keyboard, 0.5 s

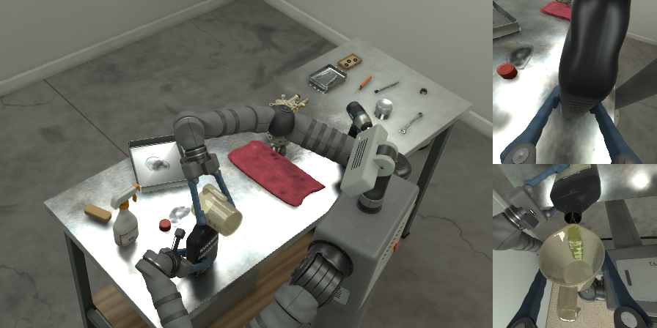R 18 1308 1121, 36 75 -56, 73 16 67, 95. L -32 1545 1134, 45 64 62, 81 0 -59, 53. Camera 1599, 6 70 71, 100 -8 0

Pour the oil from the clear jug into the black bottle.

R> a5 r4 w4 k3 l3 x10 L> x9
